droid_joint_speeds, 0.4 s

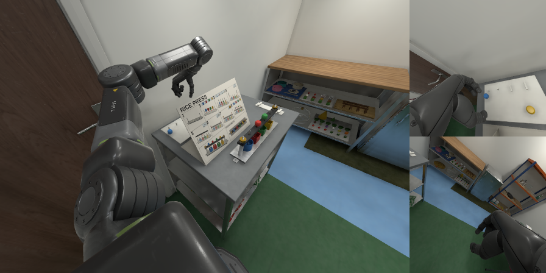R joints 102 68 -60 101 -100 95 -150, 474 -369 359, 0 0 -100, 100 0 0, 12, tips 14 28 125, 15 66 126, 6 43 74, -10 41 66, -22 39 60. L joints 126 70 -116 75 65 -115 115, 403 632 249, 2 2 -100, 53 -85 0, 43, tips 15 -18 124, 23 -75 125, 6 -76 125, -10 -40 66, -21 -39 60. Torso joints 265. Base. Head 50 41. Camera 77 65 560, 44 58 -68, 77 -64 -5

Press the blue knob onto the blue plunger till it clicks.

[-0.01, 0.00, 0.00, 0.00, 0.00, -0.01, 0.00, 0.88, 0.000, 0.000, 0.000, 0.000, 0.000, 0.000, 0.000, 0.000, 0.000, 0.000, 0.000, 0.000, 0.000, 0.000, 0.000, -0.42, 0.23, 0.00, -0.13, 0.17, 0.15, 0.55, 0.56, 0.000, 0.000, 0.000, 0.000, 0.000, 0.000, 0.000, 0.000, 0.000, 0.000, 0.000, 0.000, 0.000, 0.000, 0.000, 0.002, 0.000, 0.000, 0.000, 0.00, 0.00]
